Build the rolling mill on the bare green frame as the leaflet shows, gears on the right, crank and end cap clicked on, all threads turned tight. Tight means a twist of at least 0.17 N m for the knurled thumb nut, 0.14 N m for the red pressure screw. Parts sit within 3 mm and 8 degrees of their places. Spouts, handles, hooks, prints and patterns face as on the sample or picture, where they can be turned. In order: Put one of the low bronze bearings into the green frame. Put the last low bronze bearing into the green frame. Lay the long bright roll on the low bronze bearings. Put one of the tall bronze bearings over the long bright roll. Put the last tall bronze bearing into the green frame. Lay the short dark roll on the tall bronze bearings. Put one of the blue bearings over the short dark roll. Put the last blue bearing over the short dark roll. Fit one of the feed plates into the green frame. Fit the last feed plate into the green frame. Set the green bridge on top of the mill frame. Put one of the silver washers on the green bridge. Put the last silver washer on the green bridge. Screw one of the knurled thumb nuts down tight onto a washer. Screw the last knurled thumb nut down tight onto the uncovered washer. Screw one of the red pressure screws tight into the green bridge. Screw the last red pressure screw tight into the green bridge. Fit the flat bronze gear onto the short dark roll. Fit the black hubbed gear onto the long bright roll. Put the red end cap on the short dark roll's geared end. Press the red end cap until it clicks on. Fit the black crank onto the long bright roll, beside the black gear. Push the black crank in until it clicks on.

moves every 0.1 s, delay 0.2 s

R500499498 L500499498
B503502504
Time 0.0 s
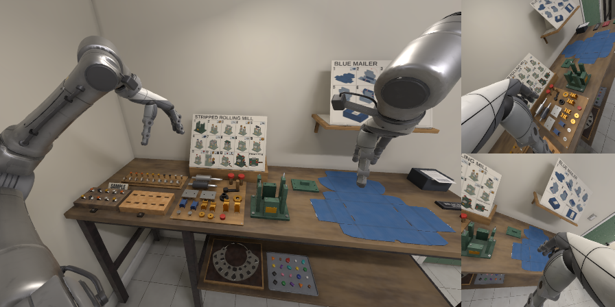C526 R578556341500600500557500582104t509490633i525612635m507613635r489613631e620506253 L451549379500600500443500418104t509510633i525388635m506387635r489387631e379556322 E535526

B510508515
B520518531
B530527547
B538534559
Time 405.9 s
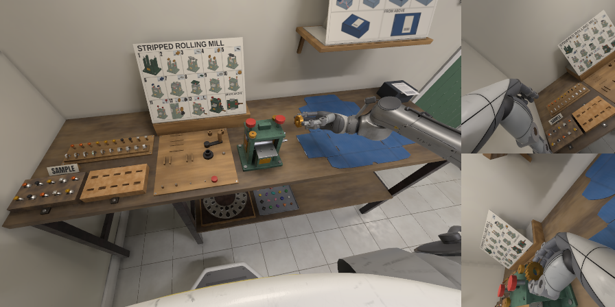C551 R566612373401500483485547587034t514525634i526575636m506575635r489547560e646579278 L360539305500600500516500401104t509510633i525388635m506387635r489387631e347547216 E491551

R484503496t500521495
Rt500521495
Rt500521495
R500499499t500521495
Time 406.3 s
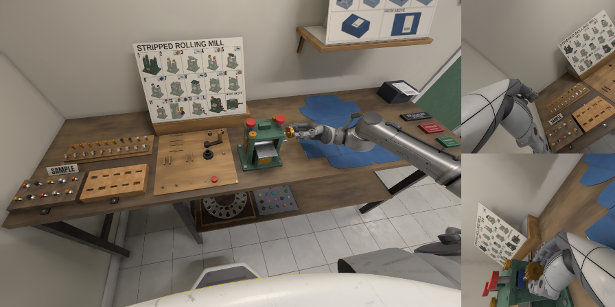C551 R560622372402499482484547587034t514525634i526575636m506575635r489547560e644587278 L360540305500600500516500401104t509510633i525388635m506387635r489387631e347547216 E491551

Rt499521495
R499499499500501500500t499521494
R498499498500502499500t499521494
R496500497t499521495
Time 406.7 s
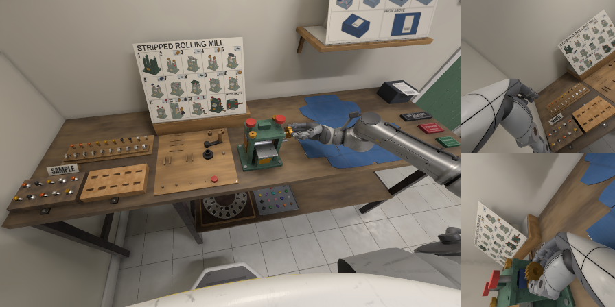C551 R560621372402500483484547587034t514525634i526575636m506575635r489547560e644586279 L360539305500600500516500401104t509510633i525388635m506387635r489387631e347547216 E491551

R495500496t499521495
R494499497501501500500t499521495
R494499498t499521495
R494499498500501500500t499521495
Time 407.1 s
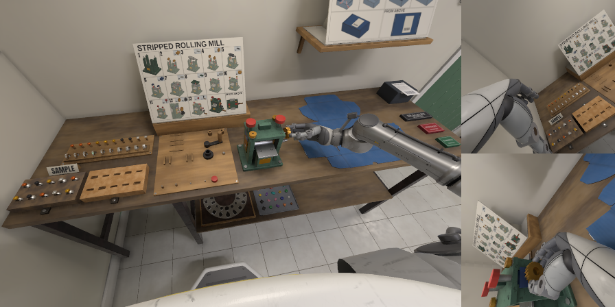C551 R558622371401500484486547587034t514525634i526575636m506575635r489547560e644585278 L360539305500600500516500401104t509510633i525388635m506387635r489387631e347547216 E491551

R495499498t499521494
R495499498t499521494
R494499498t499521494
R494499498t499521495
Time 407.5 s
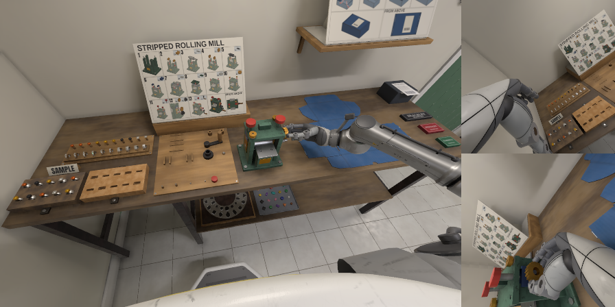C551 R555622371401501486488547587034t514525634i526575636m506575635r489547560e644585279 L360539305500600500516500401104t509510633i525388635m506387635r489387631e347547216 E491551

R494499498t499521495
R494499498t499521495
Rt499521494
Rt499521494
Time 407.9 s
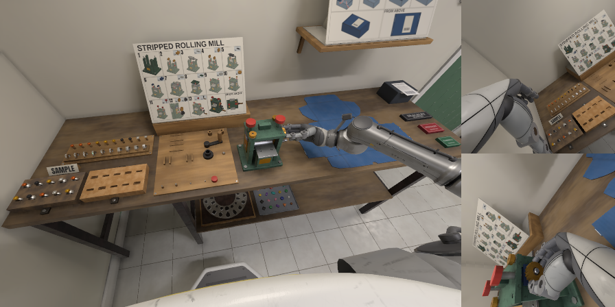C551 R553621370401501486488547587034t514524634i526575636m506575635r489547560e644585279 L360540305500600500516500401104t509510633i525388635m506387635r489387631e347547216 E491551

R500500499t499521494
Rt499521495
Rt498521495
Rt498521495
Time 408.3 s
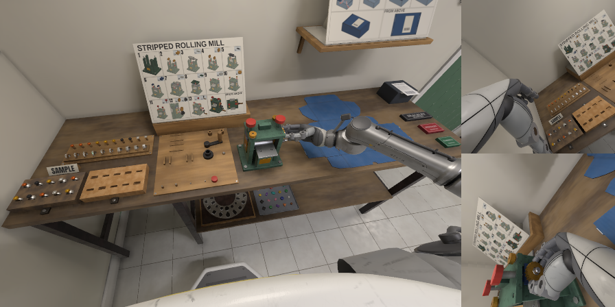C551 R552622370401501486488547587034t514525634i526575636m506575635r489547560e644585280 L360539305500600500516500401104t509510633i525388635m506387635r489387631e347547216 E491551

Rt499513498i499493499m500495499
Rt500502500i500499500m500499500
Rt500500499i500501500m500501500
hold
R500499499t500500499i500501500m500501500
Ri500501500m500501500
Rt499497501i500504500m500504500
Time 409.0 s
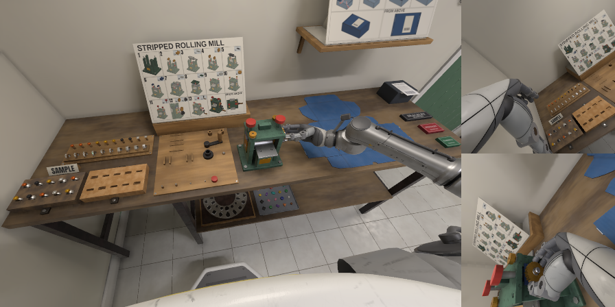C551 R552622370401501486488547587038t514522633i526576636m507576635r489547560e644585280 L360540305500600500516500401104t509510633i525388635m506387635r489387631e347547216 E491551

Rt499496501i500504500m500504500
hold
Rt500500499i500502500m500502500r500498505
R504499500t500501500r500497507
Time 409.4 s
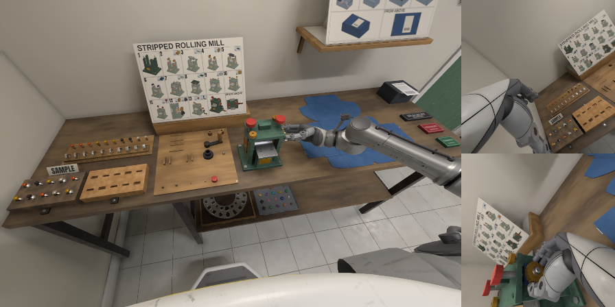C551 R552622370401501486488547587044t513519634i526580636m507580635r489547560e644585280 L360539305500600500516500401104t509510633i525388635m506387635r489387631e347547216 E491551

R512499501r500497507
R520496502r500499505
R527487503r500500504
R526474504
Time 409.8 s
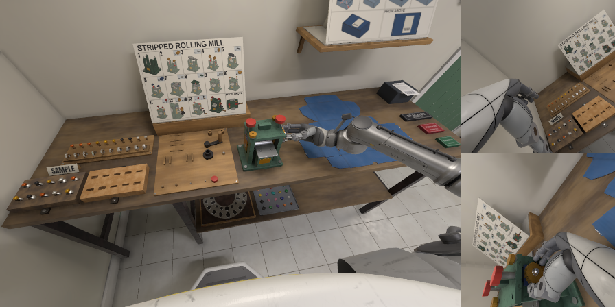C551 R554622371401501486488547587046t513519634i526582636m507582636r489544567e644585279 L360540305500600500516500401104t509510633i525388635m506387635r489387631e347547216 E491551

R515458502e510470500
R498449503500500497500
R480452507501500490500
R467465510501500484500
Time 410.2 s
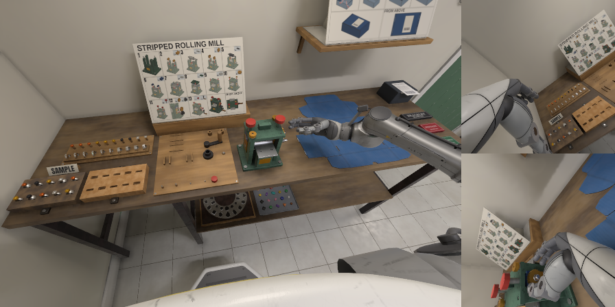C551 R563612372401501486488547587046t513520634i526582636m507582636r489544571e647579277 L360539305500600500516500401104t509510633i525388635m506387635r489387631e347547216 E491551

R461480513502501481500
R461491514502502480500
R461497513502501481500
R460500511502501481500e480492536
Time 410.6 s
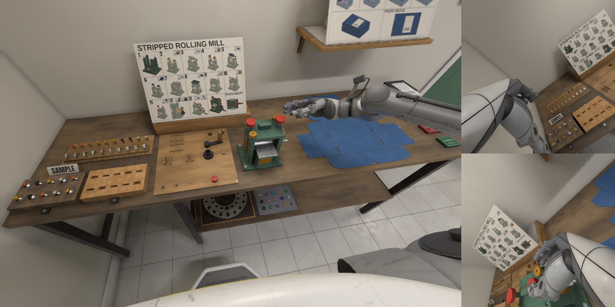C551 R552599376403520486497548588046t513520634i526582636m507582636r489544571e647556287 L360539305500600500516500401104t509510633i525388635m506387635r489387631e347547216 E491551

R459504510503502480500
R458505509503502480500
R459506507502502480500
R459505504502502480500
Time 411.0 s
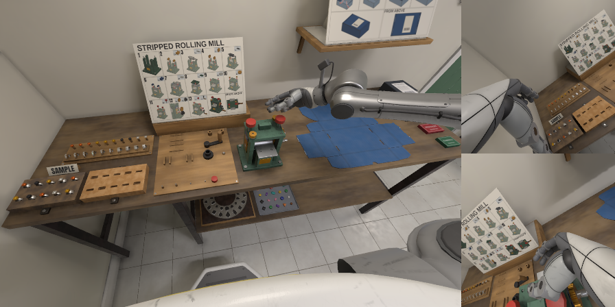C551 R536600381412546488511544589046t513520634i526582636m507582636r489544571e640550301 L360540305500600500516500401104t509510633i525388635m506387635r489387631e347547216 E491551

R459505500503502480500
R459505496503501480500e457503541
R461506492502501480500
R462506490502501480500
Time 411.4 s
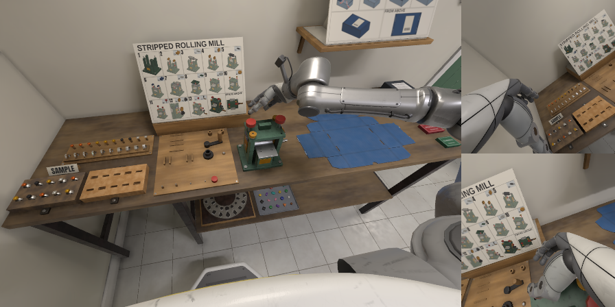C551 R520603384428569492525536590046t513520634i526582636m507582636r489544571e627556317 L360540305500600500516500401104t509510633i525388635m506387635r489387631e347547215 E491551

R462506486501501479500
R462507484501501479500
R462508481502501479500
R463512479502501480500e434495525
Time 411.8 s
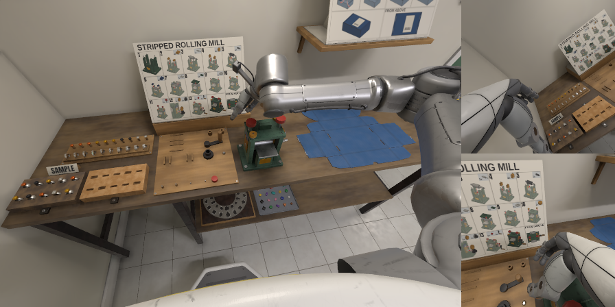C551 R507606381447585495534527590046t513520634i526582636m507582636r489544571e607555332 L360539305500600500516500401104t509510633i525388635m506387635r489387631e347547215 E491551

R463518478502501480500e429491521
R465526478502501480500e426495516
R469537481501501482500e432510509
R475546484501501486500e444523502
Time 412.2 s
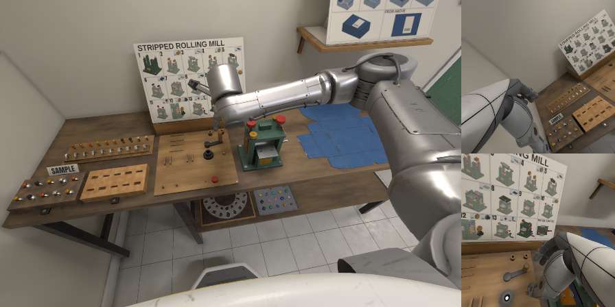C551 R490613373477597498542512590046t513520634i526582636m507582636r489544571e581553343 L360540305500600500516500401104t509510633i525388635m506387635r489387631e348548215 E491551

R483549489501501491500e458527498
R491547493501500494500
R497535496
R500521498
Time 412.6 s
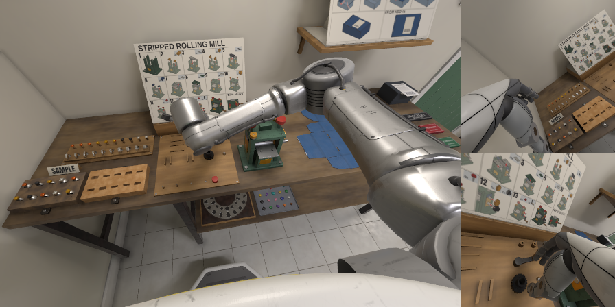C551 R481630367498600500545501590046t513520634i526582636m507582636r489544571e558560345 L360540305500600500516500401104t509510633i525388635m506387635r489387631e348547215 E491551

R501510499
hold
hold
R501503499
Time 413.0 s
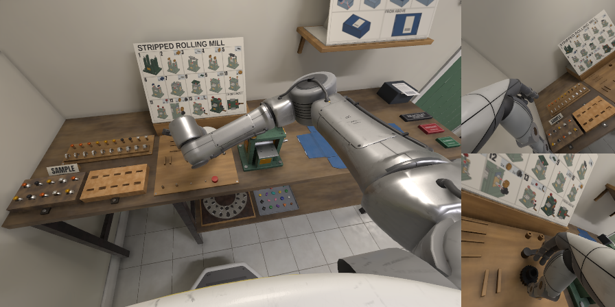C551 R479641366500600500544500590046t513520634i526582636m507582636r489544571e554566343 L360540305500600500516500401104t509510633i525388635m506387635r489387631e348547215 E491551

R501508499
R501511500
R501510500
R501508499
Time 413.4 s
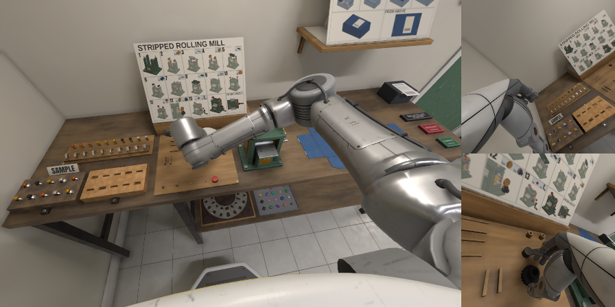C551 R479642366500600500544500590046t513520634i526582636m507582636r489544571e554567343 L360540305500600500516500401104t509510633i525388635m506387635r489387631e348547215 E491551

R501507499
hold
hold
hold
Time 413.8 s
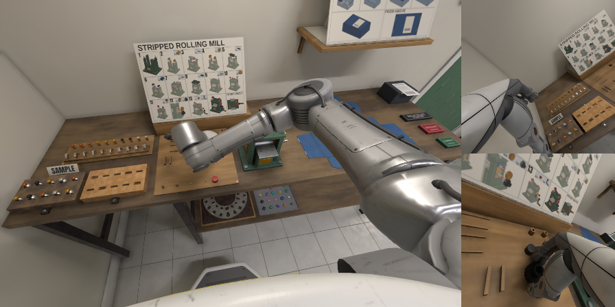C551 R479646366500600500544500590046t513520634i526582636m507582636r489544571e553570343 L360540305500600500516500401104t509510633i525388635m506387635r489387631e348547215 E491551

Rt501504500i499495500m500496500
Rt501505500i499493500m500495500
Rt501505500i500493500m500495500
Rt501504500i500493500m500495500
Rt500499500i500499500m500495500
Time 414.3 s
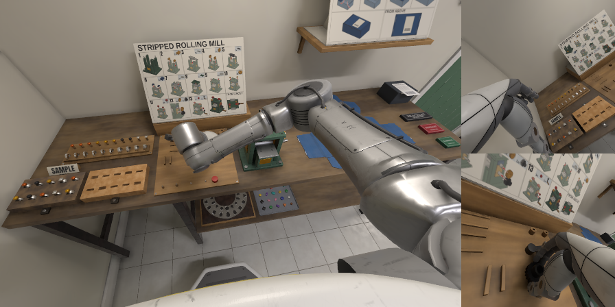C551 R479647366500600500544500590042t514521634i526579636m507580636r489544571e553570343 L360540305500600500516500401104t509510633i525388635m506387635r489387631e348547215 E491551

Rt500502499i500497499m500499499
Rt501511498i499494498m500497498r500500499
Rt502519497i499491498m500494498r500500497
Rt502520496i499490498m500493498
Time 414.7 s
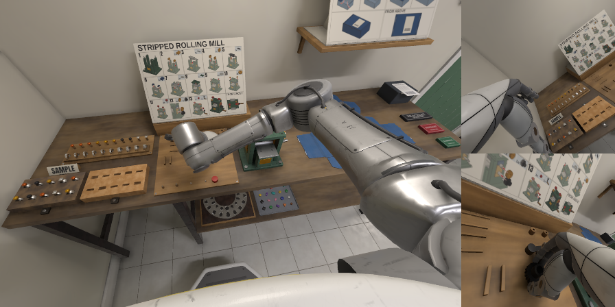C551 R479647366500600500544500590037t514521634i526575636m507575636r489544571e553570343 L360540305500600500516500401104t509510633i525388635m506387635r489387631e348547215 E491551

Rt502519496m500492498r500500497
Rt501519495i498488497r500500497
Rt501519495r500500497
Rt501519495r500500497
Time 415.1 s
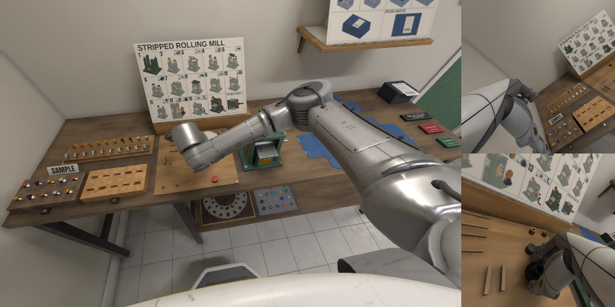C551 R479647366500600500544500590034t514524634i526574636m507575635r489544568e553570343 L360540305500600500516500401104t509510633i525388635m506387635r489387631e348547215 E491551

R501495499t501519496r500501497
R501487499t501519496r500501497e499491502
R501475499t501519496r500501497e500482504
R501462499t501519495r500501498
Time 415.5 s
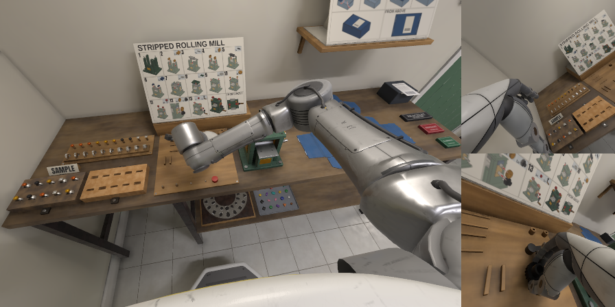C551 R479646366500600500544500590034t514524634i526574636m507575635r489544564e553570343 L360540305500600500516500401104t509510633i525388635m506387635r489387631e348547215 E491551

R504452500500500501500t502520495m500491497
R509446503500500503500t502521495r500501499
R518448508499499508500t502521495i498488497e534470503
R529455514499498514500t502521495e554475499
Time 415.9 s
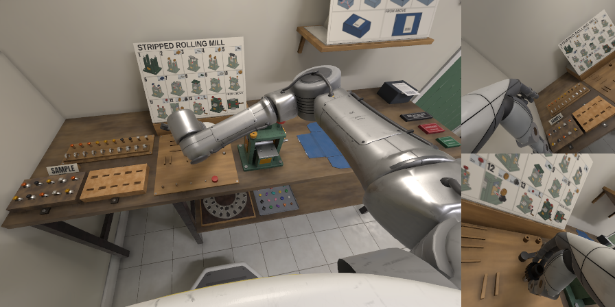C551 R480633366499600501544500590034t514524634i526574636m507575635r489546561e556561344 L360539305500600500516500401104t509510633i525388635m506387635r489387631e348547215 E491551

R538464519499497518500t502521495
R542473520499497519500t502521495
R542480520499497520500t502521495
R541484520499498520500t502521495e568501475
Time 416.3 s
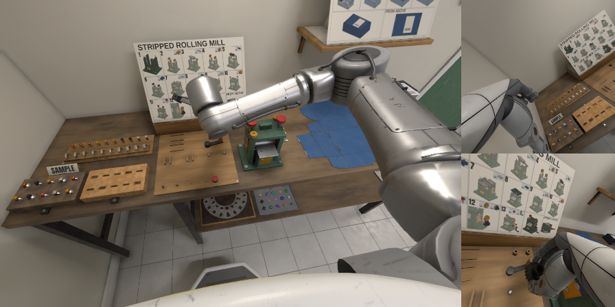C551 R489614371482598499541508591034t514524634i526574636m507575635r489546560e576552344 L360539305500600500516500401104t509510633i525388635m506387635r489387631e348547215 E491551

R541486518500498520500t502521495e565501470
R541486516500497520500t502521495
R543487513500497520500t502521495
R544489511499497520500t502521495
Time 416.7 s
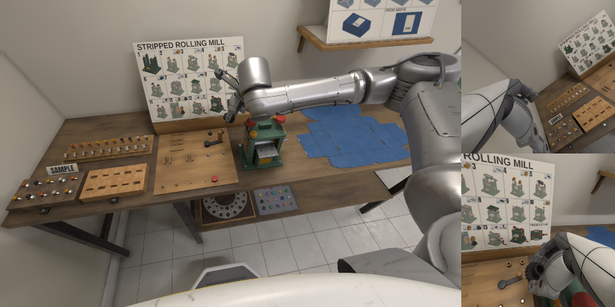C551 R504607379456590497534520592034t514524634i526574636m507575635r489546560e604551334 L360539305500600500516500401104t509510633i525388635m506387635r489387631e348547215 E491551

R544489508499498520500t502521495
R543489505499498520500t502521495
R543489501500497520500t501521495e537490461
R544488498500497521500t501521495e532484461 Le500499501
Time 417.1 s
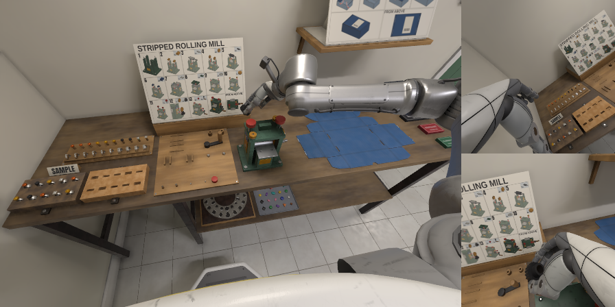C551 R519602384434574494523529593034t514524634i526574636m507575635r489546560e625552319 L360540305500600500516500401104t509510633i525388635m506387635r489387631e347548215 E491551

R543488495499497520500t501521495i499488497
R540489493499498518500t501521495
R538491492499498517500t501521495e514483475
R535493492500499515500t501521495e513495476
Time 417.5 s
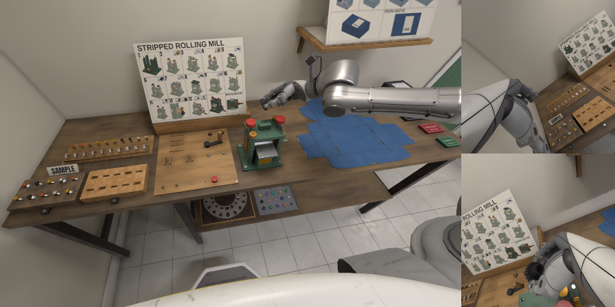C551 R536597384416553490511534593034t514524634i526574636m507575635r489546560e639546303 L360540305500600500516500401104t509510633i525388635m506387635r489387631e347548216 E491551

R532494491500498514500t502521495m499491497e514513475
R533497488499497515500t502521495
R536500486499496517500t502521495
R539507485499496519500t502521495e511555471
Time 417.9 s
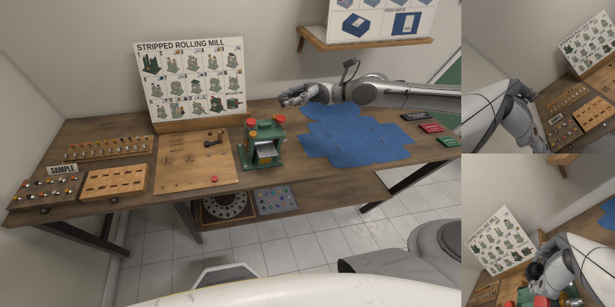C551 R550592381406534489502536593034t514524634i527574636m507575635r489546560e645543292 L360539305500600500516500401104t509510633i525388635m506387635r489387631e347547216 E491551

R538521486499496519500t502521495e505575471
R534537488499497516500t502521495e496587472
R522550492500498511500t502521495e486585480
R511557495500499506500t502521495e480570489
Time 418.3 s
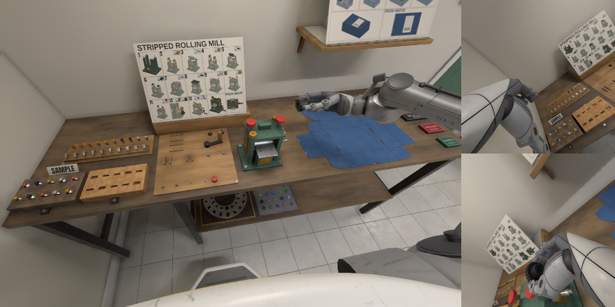C551 R565595376402510485489535593034t514524634i527574636m506575635r489546560e649563280 L360539305500600500516500401104t509510633i525388635m506387635r489387631e347547216 E491551

R502559497t502521495
R497556498t502521495
R490549497t502521495
R485537496t502521495
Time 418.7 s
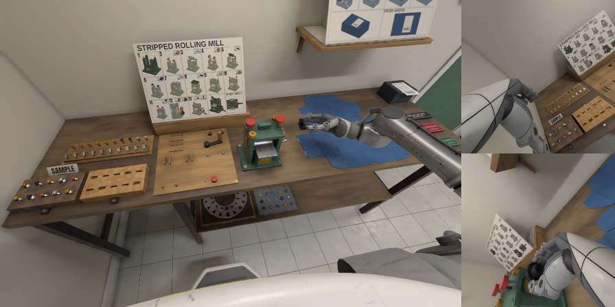C551 R571616374401500483484534593034t514524634i527574636m506575635r489546560e643591274 L360539305500600500516500401104t509510633i525388635m506387635r489387631e347548216 E491551

R483519495t502521495
R485505496t502521495
R491499497t502521495
Rt502521495
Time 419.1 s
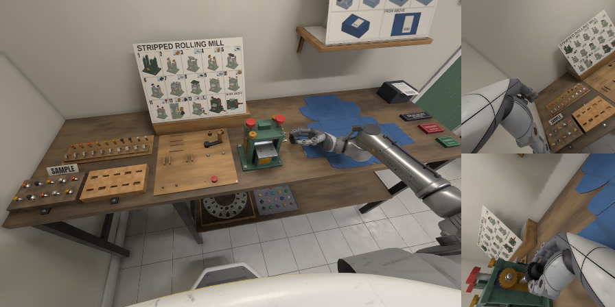C551 R566632373401499483484534593034t514524634i527574636m506575635r489546560e637602274 L360540305500600500516500401104t509510633i525388635m506387635r489387631e347548216 E491551

R500499499t502521495
Rt502521495
R500499499t502521495
R497499498500500499500t502521495
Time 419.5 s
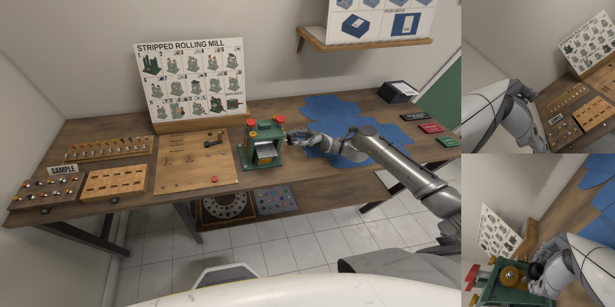C551 R564632373401500483484534593034t514524634i527574636m506575635r489546560e637602274 L360540305500600500516500401104t509510633i525388635m506387635r489387631e347548216 E491551

R495499497t501521495m500491497
R495499498t501521495
R495499498500501500500t501521495
R494498498t501521495
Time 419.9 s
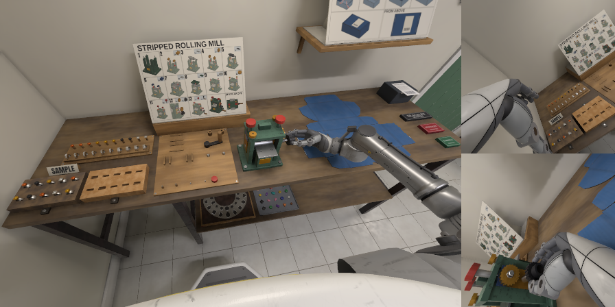C551 R563632372401501483484534593034t514524634i527574636m506575635r489546560e637602274 L360540305500600500516500401104t509510633i525388635m506387635r489387631e347548216 E491551

R494499498t502521495
R494499498t502521495e501497504
R494499498t502521495e501497504
R495499498t502521495e500499503
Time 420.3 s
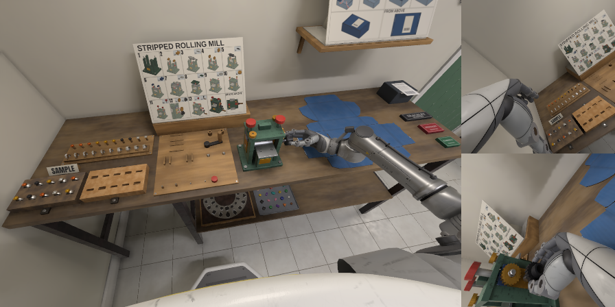C551 R560632372401501484485534593034t514524634i527574636m507575635r489546560e637602274 L360540305500600500516500401104t509510633i525388635m506387635r489387631e347548216 E491551

R495499498t502521495
R494499498t502521495i498488497
R494499498t502521495
R494499498t502521495
